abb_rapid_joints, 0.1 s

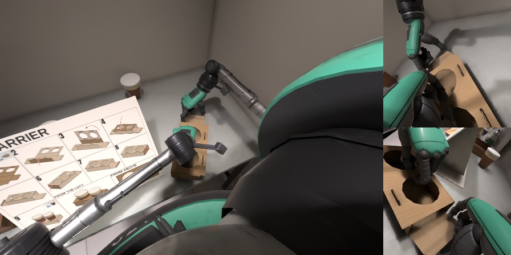R joints 15 34 -4 79 72 -93 -77, 406 -307 33, -16 3 -99, 20 98 0, 47, tips 15 4 123, 15 89 124, 7 44 74, -10 40 66, -21 39 59. L joints 40 1 -86 93 9 -70 52, 300 -212 48, -1 0 -100, -77 64 0, 6, tips 17 -31 106, 18 -60 107, 6 -43 69, -10 -41 62, -22 -40 56. Torso joints 328. Base. Head -36 54. Camera 79 -43 593, 44 -35 -83, -59 -81 3
T_ROB_R: MoveAbsJ [15.1,34.3,-3.7,79.0,72.4,-93.3,-76.8], vmax, fine, tool0;
T_ROB_R: g_MoveTo 47.4;
T_ROB_R: Set_thumb [14.5,4.1,123.3];
T_ROB_R: Set_index [14.8,89.2,123.8];
T_ROB_R: Set_middle [6.5,43.9,74.0];
T_ROB_R: Set_ring [-9.9,39.9,65.9];
T_ROB_R: Set_little [-21.3,39.0,59.5];
T_ROB_L: MoveAbsJ [39.9,0.7,-85.5,93.4,9.2,-70.4,52.0], vmax, fine, tool0;
T_ROB_L: g_MoveTo 5.8;
T_ROB_L: Set_thumb [17.2,-30.9,105.5];
T_ROB_L: Set_index [18.2,-60.1,106.9];
T_ROB_L: Set_middle [6.3,-43.4,68.6];
T_ROB_L: Set_ring [-10.1,-40.6,61.6];
T_ROB_L: Set_little [-21.5,-39.8,55.7];
Set_torso [328.5];
Set_base [0.0,0.0,0.0];
Set_head [-36.0,54.0];

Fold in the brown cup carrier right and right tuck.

T_ROB_R: MoveAbsJ [13.6,35.0,-4.9,84.7,68.3,-92.4,-69.0], vmax, fine, tool0;
T_ROB_R: g_MoveTo 47.3;
T_ROB_R: Set_thumb [15.0,4.2,123.3];
T_ROB_R: Set_index [15.0,88.8,123.7];
T_ROB_R: Set_middle [6.5,43.9,74.2];
T_ROB_R: Set_ring [-10.0,39.8,65.8];
T_ROB_R: Set_little [-21.0,39.0,59.5];
T_ROB_L: MoveAbsJ [39.8,0.6,-85.6,92.8,9.2,-70.2,52.0], vmax, fine, tool0;
T_ROB_L: g_MoveTo 3.3;
T_ROB_L: Set_thumb [18.9,-32.1,104.8];
T_ROB_L: Set_index [18.6,-56.5,106.3];
T_ROB_L: Set_middle [6.2,-43.5,68.5];
T_ROB_L: Set_ring [-10.1,-40.7,61.7];
T_ROB_L: Set_little [-20.3,-39.9,55.1];
